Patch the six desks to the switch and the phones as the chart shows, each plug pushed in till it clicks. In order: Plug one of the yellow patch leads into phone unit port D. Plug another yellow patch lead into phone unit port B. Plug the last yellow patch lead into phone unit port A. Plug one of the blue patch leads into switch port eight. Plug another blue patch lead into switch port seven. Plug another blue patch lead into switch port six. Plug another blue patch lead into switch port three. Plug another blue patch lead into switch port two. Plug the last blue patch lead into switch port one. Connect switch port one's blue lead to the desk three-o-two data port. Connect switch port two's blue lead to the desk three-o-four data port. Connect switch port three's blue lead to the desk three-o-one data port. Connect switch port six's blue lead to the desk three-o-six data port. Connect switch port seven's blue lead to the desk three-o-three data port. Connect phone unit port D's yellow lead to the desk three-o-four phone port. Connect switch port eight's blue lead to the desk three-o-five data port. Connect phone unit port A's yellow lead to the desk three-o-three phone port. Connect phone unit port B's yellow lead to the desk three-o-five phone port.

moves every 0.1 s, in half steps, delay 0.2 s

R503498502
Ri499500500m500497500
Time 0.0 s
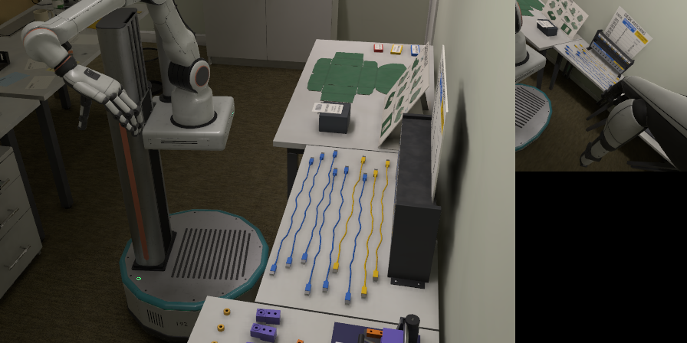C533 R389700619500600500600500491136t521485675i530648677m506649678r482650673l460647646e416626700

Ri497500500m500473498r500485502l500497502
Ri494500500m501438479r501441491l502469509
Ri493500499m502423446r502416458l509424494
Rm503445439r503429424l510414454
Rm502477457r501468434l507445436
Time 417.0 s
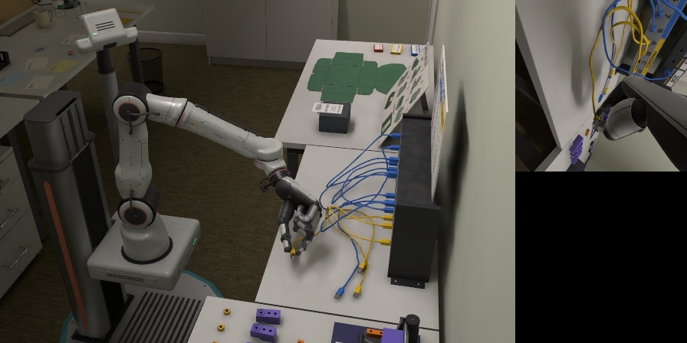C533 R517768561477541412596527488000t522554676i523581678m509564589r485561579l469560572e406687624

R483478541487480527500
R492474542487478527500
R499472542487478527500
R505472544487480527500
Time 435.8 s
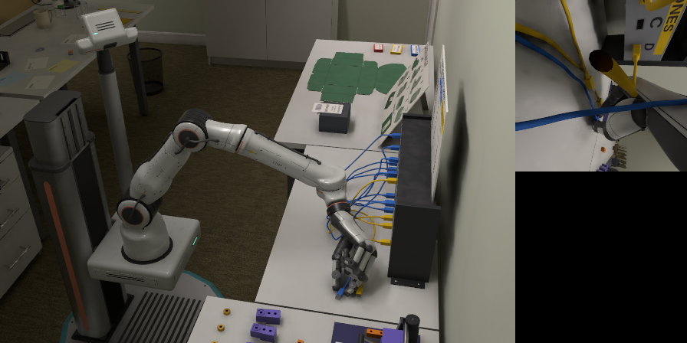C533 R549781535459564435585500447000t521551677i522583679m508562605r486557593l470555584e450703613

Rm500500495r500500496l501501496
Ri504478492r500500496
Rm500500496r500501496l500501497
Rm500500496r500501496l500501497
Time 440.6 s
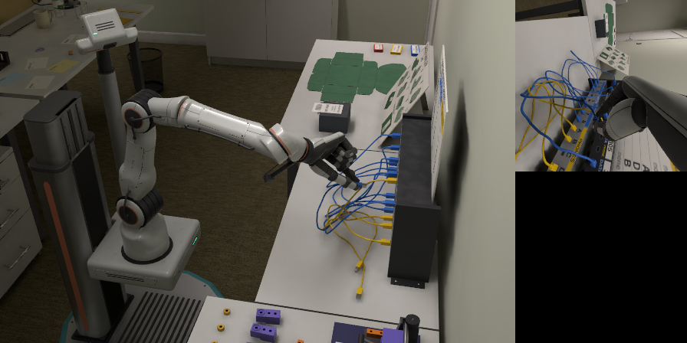C533 R561736592574564482524499597000t522551677i523581679m509564589r486561579l469560572e416689616

R551500487504502498500
R569498485506504499500
R563498486504504498500t501511497i502488496
R546496491502502497500t501514496i502486495
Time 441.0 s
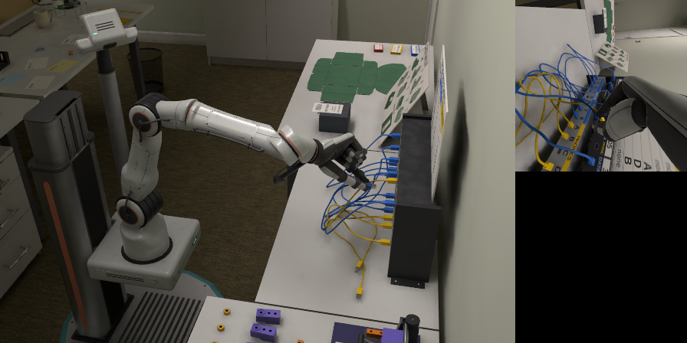C533 R569736590574565483525497597000t522551676i522581679m509564589r486561579l469560572e422690614

R522494495t502516495i503484494
R506496499t502518494i503482494
Ri503483494
R497498501501500498500t502511497i502489497
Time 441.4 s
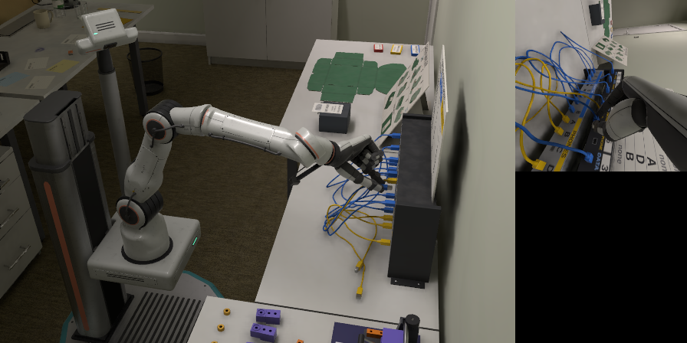C533 R578736588574565483526496596000t522551676i523581679m509564589r486561579l469560572e431694610

Rt501509498i501490497
hold
Rt502510497
R503498499
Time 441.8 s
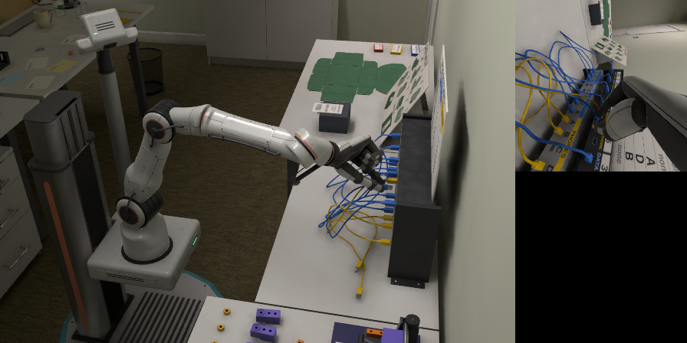C533 R578736588575564483526495596000t522551677i523581679m509564589r486561579l469560572e431694610

R508498498
R514498497
R511496498
R508496498
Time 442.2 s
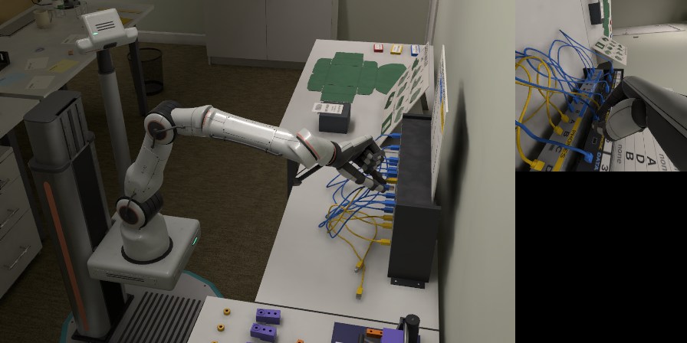C533 R580736588575564483526495596000t522551677i522581679m509564589r486561579l469560572e432694609

R507498497501502498500
R507500497
hold
R501498498t501511497i502488496
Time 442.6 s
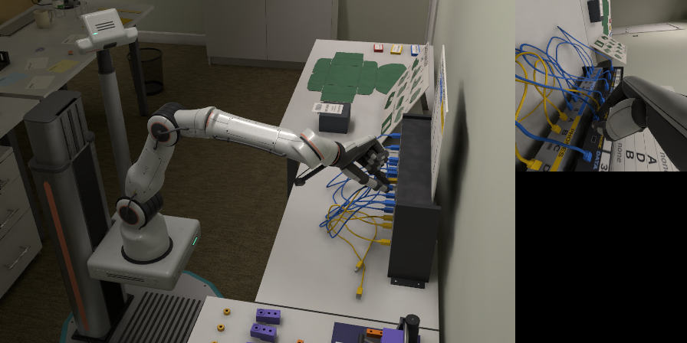C533 R582736587575564483527495596000t522551676i522581679m509564589r486561579l469560572e435695609

Rt500513496i502486495
Rt501515495i503484494
Rt501518494i503481493
R504500498t502520493i504479492
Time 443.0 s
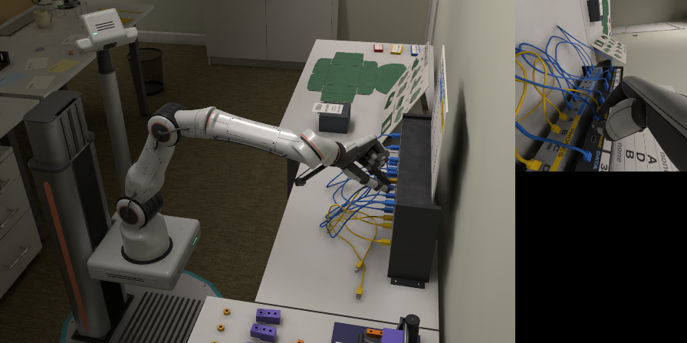C533 R582736587575564483527495596000t522551676i523581679m509564589r486561579l469560572e435696608

R506500499
R507500497t501520493
R507500497
hold
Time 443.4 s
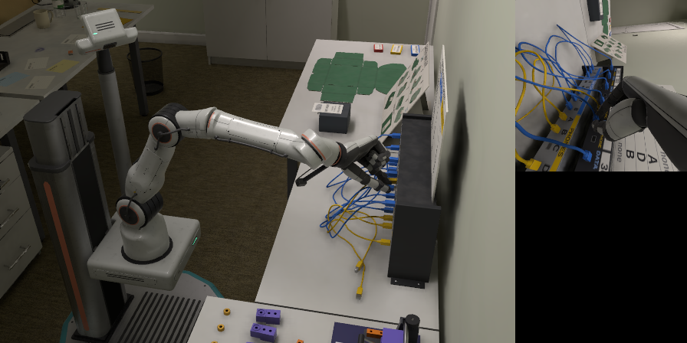C533 R583736587575564483527495596000t523552676i524581679m509564589r486561579l469560572e435696608

hold
R501500498
Rt501515496i502484495
Rt500505499i500495499
Rt500499500i500501500
Rt500499500
Rt500498499i500502499
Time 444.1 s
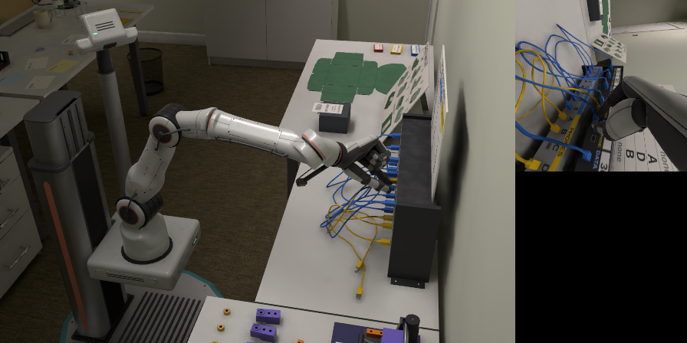C533 R583736587575564483527495596000t523551677i523582679m509564589r486561579l469560572e436696608

Rt500498500i500502500
Rt500497500i499504500
Rt500497500i499505500
Rt500499500i499506500
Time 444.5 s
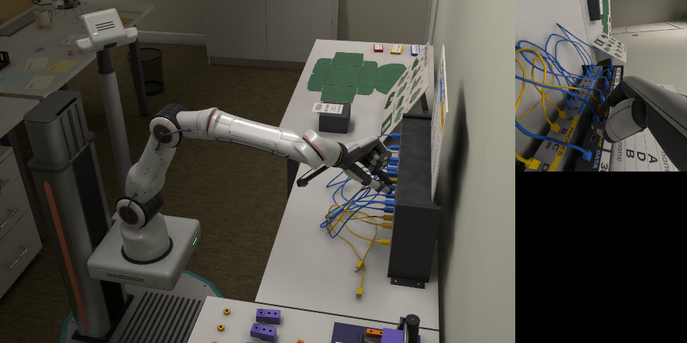C533 R583736587575564483527495596004t523548676i524583678m509564589r486561579l469560572e436696608

Rt500501500
R496500502i499506501
R490500505497498501500
R481502507493496503500t499502500i499502501m499498517r500496515l501496513
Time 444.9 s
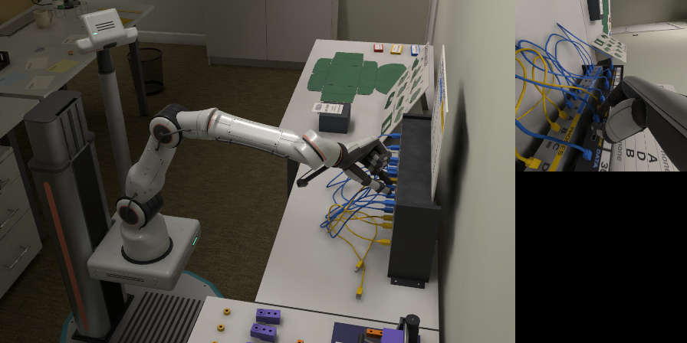C533 R583736587575564483527495596006t523547676i523584677m509564589r486561579l469560572e436696608

R477504507493496503500t499504500i500498501
R478504505493496503500t499504500i500496500l501497510
R486500500t499504500i500494500
Rt499504500i500494500
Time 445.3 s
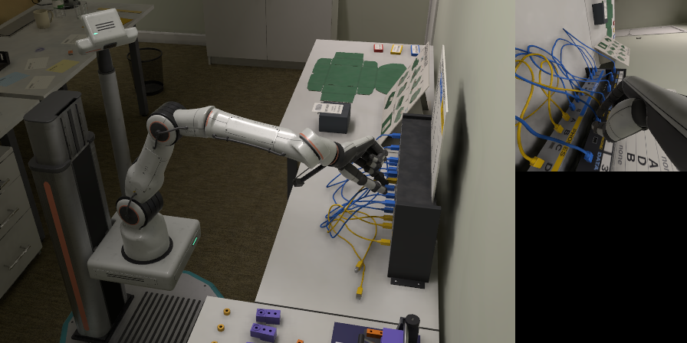C533 R580737588575564482524499597002t522550676i523586679m509561604r486557593l469556584e434695609

Rt500504500i500495500
Rt500504500i501494500
Rt501500500i500498499
Rt501508498i502490497m500500498r500500498l501500499
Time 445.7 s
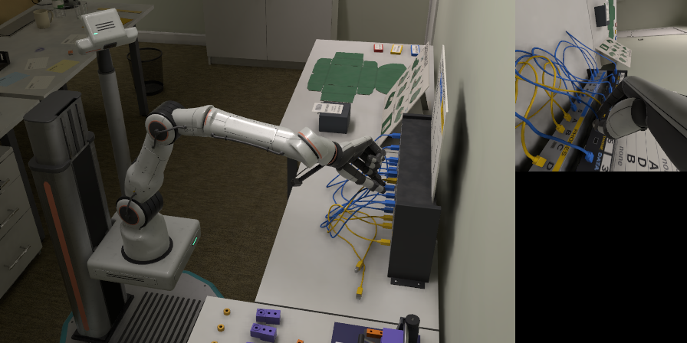C533 R579737588574564482524500597000t521554677i523580679m508562606r486557594l470555585e433695609

Rt502517495i503482494m501499495r500500496l501501496
Rt502522493i504478492r500500496
Rm500500495r500500496l501501496
Rt502521492i504478491m500500495r500500496l501501496
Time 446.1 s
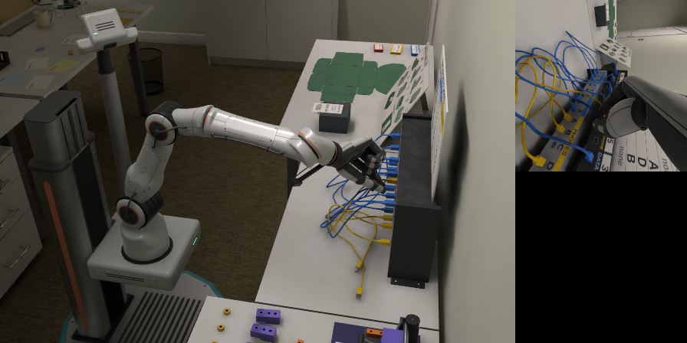C533 R579737588574565482524500597000t522555677i523577679m509561602r486557591l470556582e433695609

Rr500501496
R500498500m500500496r500501496l500501497
R502498501m500500496r500501496l500501497
R504498500
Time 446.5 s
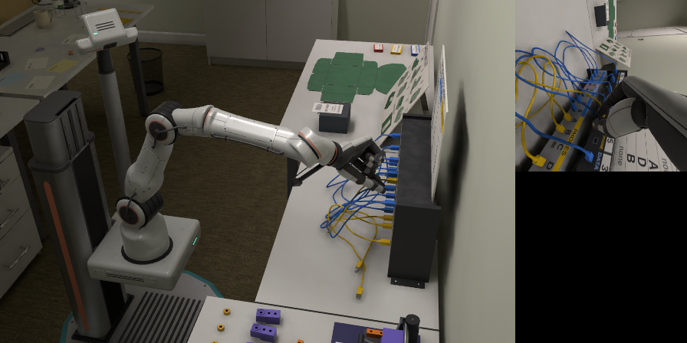C533 R579737588574565482524500597000t522555677i525577679m509561597r486557586l470557578e433695609

R508498498m500500496r500501496l500501497
R512498496
R516500494m500501497r499501498l500501498
R516500494m500502498r499502498
